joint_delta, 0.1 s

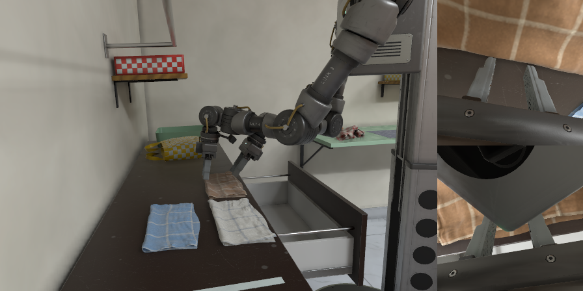R joints 10 -5 -53 92 35 -67 -3, 480 52 846, 55 22 -81, 36 -93 -1, 38. L joints 28 -6 -29 72 20 -94 -151, 578 90 843, 14 6 -99, -35 94 0, 38. Torso joints 862. Base. Camera 254 1085 1162, 26 -94 -20, -97 -26 -4

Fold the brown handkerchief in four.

R501496506492489505505500 L500500500499500502500500 T501 B500500500
